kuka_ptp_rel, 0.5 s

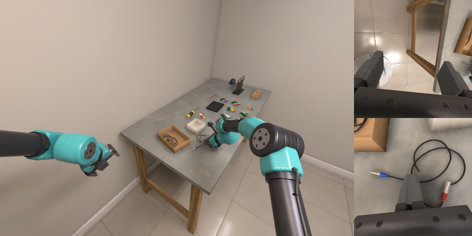R joints -10 64 66 36 31 94, 801 -6 36, 33 64 -69, 89 -45 1, 0. L joints 29 -7 136 147 -16 56, 370 391 240, 45 13 -88, 79 -52 33, 94. Camera 56 20 719, 80 19 -56, 23 -97 0

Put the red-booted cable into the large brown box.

R: PTP_REL {A1 -0.06, A2 -0.39, A3 -11.47, A4 -7.33, A5 8.80, A6 10.61}
R: GRIP(0.1)
